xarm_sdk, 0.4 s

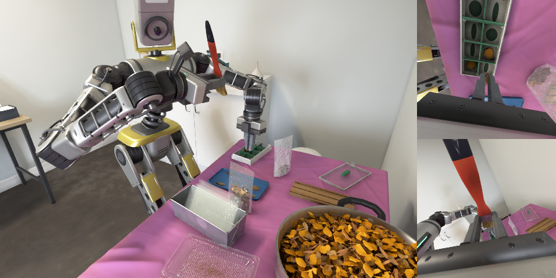R 443 -119 397, 6 100 -7, 97 -7 -25, 25. L 374 163 69, -1 -6 -100, 100 -6 -1, 8. Base. Camera 845 -591 520, -62 66 -42, 74 67 -4
right.set_servo_cartesian([443.4, -119.1, 397.0, -104.6, -74.9, 11.0])
right.set_gripper_position(192)
left.set_servo_cartesian([373.6, 163.3, 69.2, -179.7, 3.3, 86.5])
left.set_gripper_position(61)
base.move(0.0, 0.0, 0.0)

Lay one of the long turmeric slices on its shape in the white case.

right.set_servo_cartesian([443.5, -119.1, 396.9, -104.5, -74.9, 10.8])
right.set_gripper_position(117)
left.set_servo_cartesian([371.5, 167.9, 47.2, -179.9, 0.3, 90.5])
left.set_gripper_position(57)
base.move(0.1, 0.0, 0.0)
